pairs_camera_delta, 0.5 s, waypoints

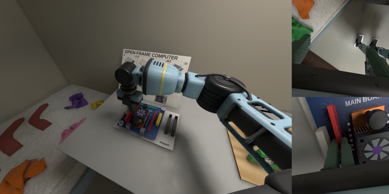R -72 67 507, 0 75 66, 93 25 -28, 6. L -491 221 267, 0 76 65, 99 -11 13, 110. Base. Camera 445, 0 -75 -66

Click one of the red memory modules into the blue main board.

R: position x=+0 y=+11 z=+10 rotation rx=-0.5 ry=+0.1 rz=-0.1 grip=-6 | L: position x=-1 y=-1 z=+2 rotation rx=-0.1 ry=+0.0 rz=+0.0 | base forward=+0 left=+0 turn_left=+0.0
